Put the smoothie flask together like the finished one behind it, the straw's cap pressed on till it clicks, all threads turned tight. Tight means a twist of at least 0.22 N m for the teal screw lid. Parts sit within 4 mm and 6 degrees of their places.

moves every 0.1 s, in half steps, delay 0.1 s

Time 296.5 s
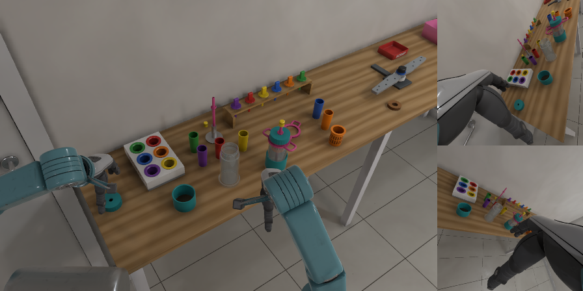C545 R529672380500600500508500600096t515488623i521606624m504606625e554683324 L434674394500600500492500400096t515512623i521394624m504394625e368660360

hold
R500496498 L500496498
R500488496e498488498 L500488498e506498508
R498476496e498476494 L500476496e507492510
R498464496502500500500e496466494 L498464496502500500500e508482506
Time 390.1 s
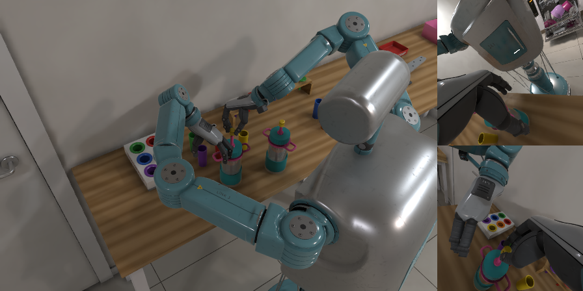C545 R512697469483596480417497556010t514532624i521558625m504556625e599634507 L495706449500600500403501525080t515501625i521406625m504405625e476665390

R500518500
R500520500502500500500
R500518500
R500510500
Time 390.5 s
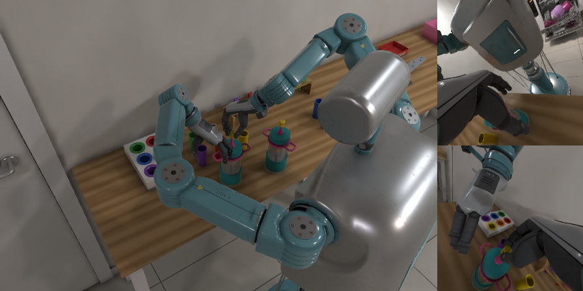C545 R512700469483597482417496556010t514532624i521558625m504556625e597636507 L495706449501600500403501525080t515501625i521406625m504405625e476665390

hold
hold
R500500500t500505499i500497499
Rt500502500i500499500m500499500
Rt500499500i500501500m500501500
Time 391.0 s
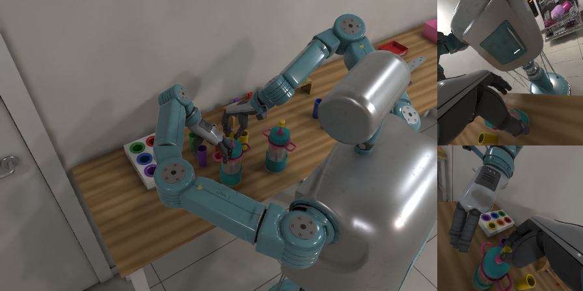C545 R512701469483597482417496556011t514532624i521558625m504556625e597636507 L495706449501600500403501525080t515501625i521406625m504405625e476665390

Rt500499500i500501500m500502500
Rt500498500i500502500m500502500
Rt500498500i500503500m500503500
Rt500495500i500506500m500507500
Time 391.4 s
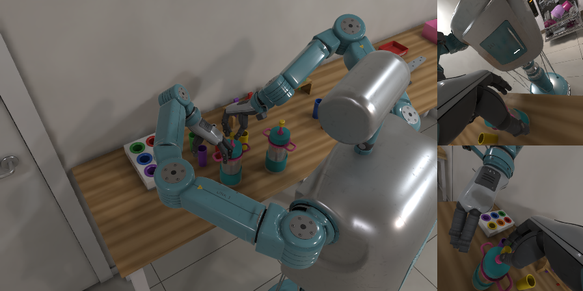C545 R512701469483597482417496556014t514530625i521560626m504558625e597636507 L495706449501600500403501525080t515501625i521406625m504405625e476665390

Rt501497500m500507500
Rt501499500
hold
R500498500
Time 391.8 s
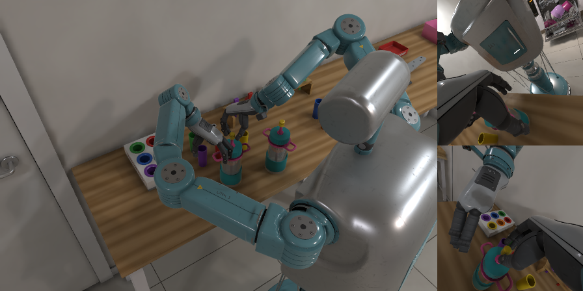C545 R512701469483597482417496556024t514527625i521566626m504566625e597636507 L495706449501600500403501525080t515501625i521406625m504405625e476665390

R500484500502500498500
R500470500504500496500
R498472496511500491500
R498484494515502485500
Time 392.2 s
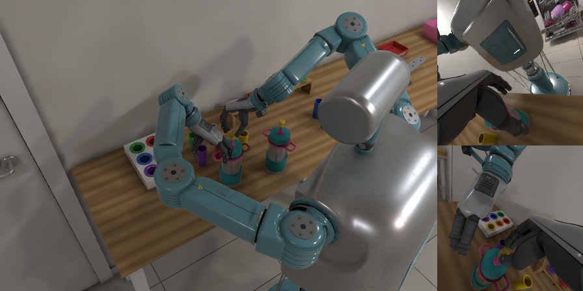C545 R512697469486598486417497556024t515527625i521566626m504566625e596633505 L495706449500600500403501525080t515501625i521406625m504405625e476665390

R498490494517502483500e468466464
R498492494517500483500
R500494496515500487500
R500498498511500491500
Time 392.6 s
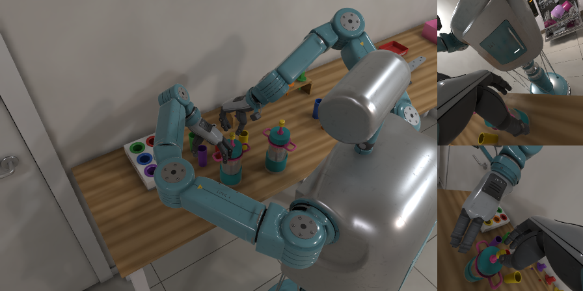C545 R512695468498600497418500557024t515527625i521566626m504566625e590627499 L495706449500600500403501525080t515501625i521406625m504405625e476665390

R500498500506500494500
hold
hold
hold
Rt501507500i500494500m500495500
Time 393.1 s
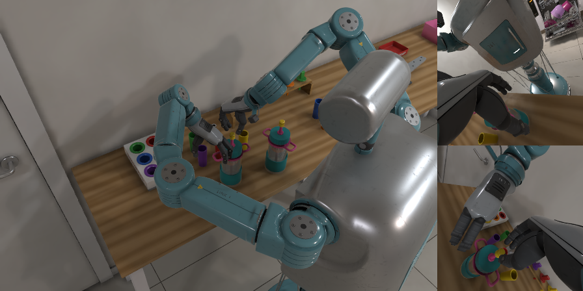C545 R512695468500600500418500557024t515527625i521566626m504566625e589626497 L495706449501600500403501525080t515501625i521406625m504405625e476665390

hold
Rt500507500i500494500m500495500
Rt500505500i500495500m500495500
Rt500503499i500497499m501499500
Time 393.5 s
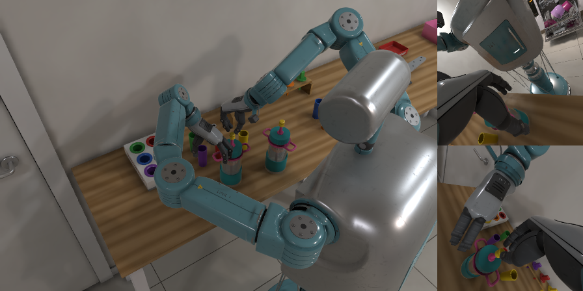C545 R512695468500600500418500557011t515534625i521560626m504561625e589626497 L495706449501600500403501525080t515501625i521406625m504405625e476665390

Rt501511496i500492497m501496498
R500506500t500502499i500498499m500499499
R500516500t500507498i500495499m500497499
R500522498t501512496i499492497m500495499
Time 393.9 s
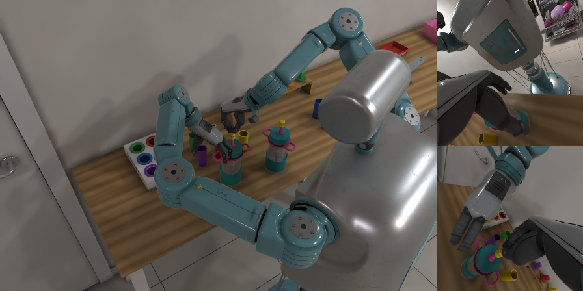C545 R513696468500600500418500557000t516541623i521554624m504557624e589627498 L495706449500600500403501525080t515501625i521406625m504405625e476665390

R500522498t502517493i499489495m500494498
R500522500t502511496i499492497m500497499
R502530500t500493502i501505502m500504502
R502536500t500492502m500505503
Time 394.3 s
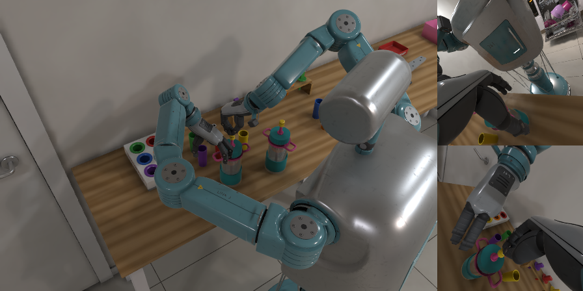C545 R512698468498600501418498557000t514544622i521552624m504553623e588628498 L495706449500600500403500525080t515501625i521406625m504405625e476665390

R504542502i501507502
R504546500t500492502
R496502502500500500500t501497501i500503501m500503502
Rt501502500i500499500m500502501
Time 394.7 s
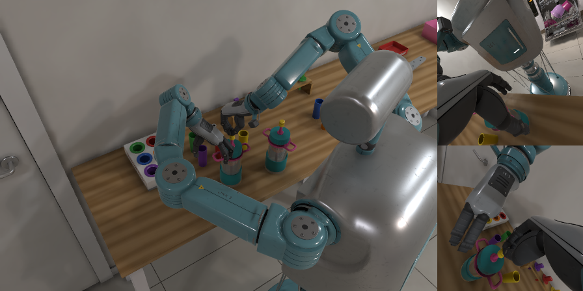C545 R512698468498600501418498557000t515541622i521553624m504554623e588628498 L495706449500600500403501525080t515501625i521406625m504405625e476665390

Rt502508498i500496499m500499500
Rt501507498m500499500
Rt501500501i500500501m500501501
hold
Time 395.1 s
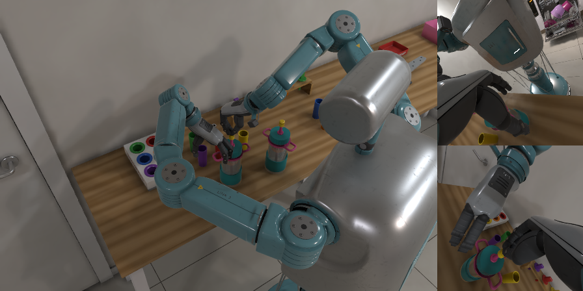C545 R511698468498600501418497557000t515542622i521553624m504554623e588629498 L495706449500600500403501525080t515501625i521406625m504405625e476665390

R500502502t501500500
R504492500500500498500i500499499
R506480500
R506476500506500508500t500496502i500503501m500502501
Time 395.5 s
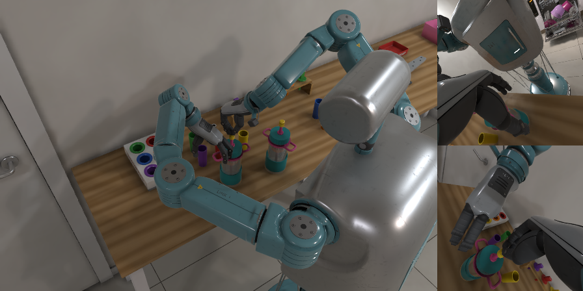C545 R512696468499600501418498557000t515542623i521553624m504555624e589628498 L495706449501600500403501525080t515501625i521406625m504405625e476665390

R506478498513500519500
R506482496517500525500e509480490
R504484498519500525500
R502488498515500521500
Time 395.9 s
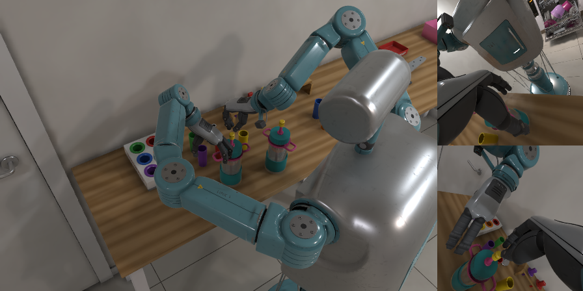C545 R513692468485598510419482556003t515538625i521556626m504556625e591625497 L495706449501600500403501525080t515501625i521406625m504405625e476665390

R502492498509500515500
R500496500506500506500
hold
hold
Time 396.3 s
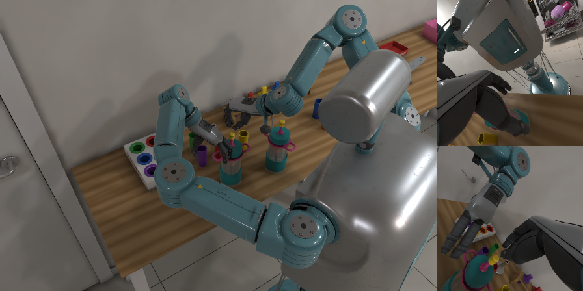C545 R513690468476596517421471554003t515538625i521556626m504556625e590623496 L495706449501600500403501525080t515501625i521406625m504405625e476665390

R500482500t500495500i500505500m500505500 L487500487
R500462500t500490500i500510500m500510500 L474500470
R500438498t500485500i500515500m500513500e529472492 L458500454
R500424498t500483500i500517500m500514500e535466488 L451500443
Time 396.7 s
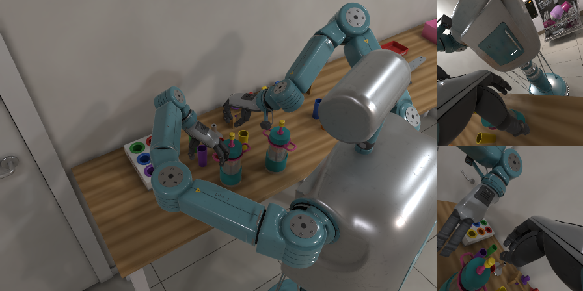C545 R513683468476596517421471554022t515528625i521566626m504565625e594620495 L490706444501600500403501525080t515501625i521406625m504405625e473665385

R500414500t500482500i500517500m500515501e535468488 L447500443
R500412500t500482500i500517500m500517501e533470488 L451500447
R500416500t500482499i500517499m500518500 L462500458
R500424500m500514499 L474500470
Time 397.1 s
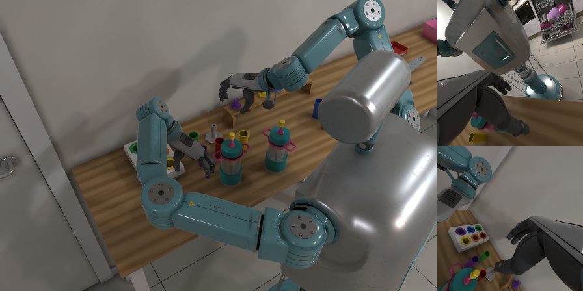C545 R513665468476596517421471554066t515506625i521588626m504586626e600614492 L480706433501600500403501525080t515501625i521406625m504405625e470665375

R500442500t500493500i500506500 L485500485
R500462500
R500482500t500499500m500501500
R500494500
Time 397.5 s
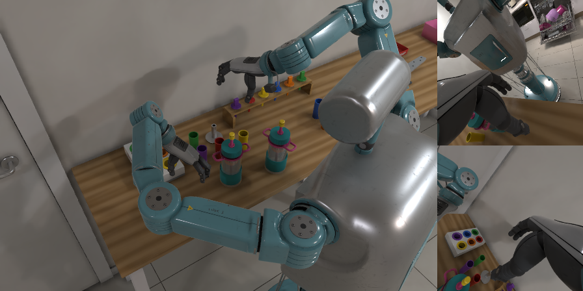C545 R513656468477596517421471554080t515499625i521594626m504594625e602612491 L478706431501600500403501525080t515501625i521406625m504405625e469666373

hold
hold
hold
hold
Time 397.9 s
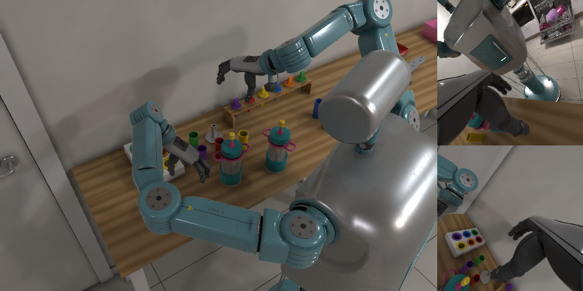C545 R513655468476596517421471554080t515499624i521594626m504594625e602612491 L478706431501600500403501525080t515501625i521406625m504405625e469666374

hold
hold
hold
hold
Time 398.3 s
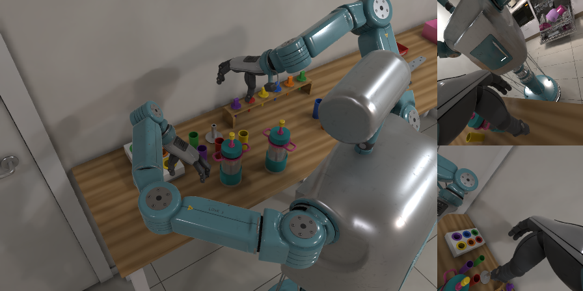C545 R513656468476596517421471554080t515499624i521594626m504594625e602612491 L478706431500600500403501525080t515501625i521406625m504405625e469666374

done
